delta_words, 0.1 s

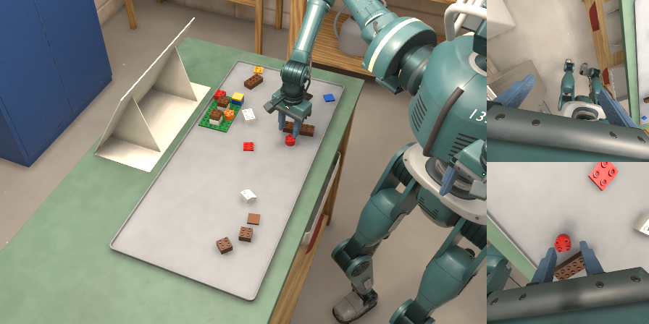R 134 1034 1073, -1 100 0, -78 -1 63, 41. L 394 685 509, 0 100 0, -56 0 83, 110. Base. Camera 1089, 0 74 67, 100 0 0

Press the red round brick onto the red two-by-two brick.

R right 6 down 6 near 7 cw 1 L right 0 B500500500
